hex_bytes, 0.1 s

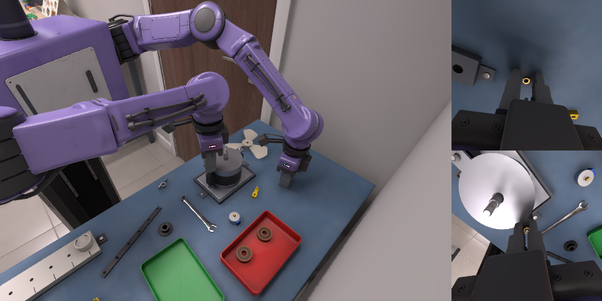R -36 441 420, 0 100 0, 24 0 -97, 9. L 188 532 445, 0 100 0, -53 0 -85, 21. Base. Camera 544, 1 68 73, 100 -1 0

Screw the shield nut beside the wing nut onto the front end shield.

800800800800800800FFF8047FC7FF800800800FFF800800800
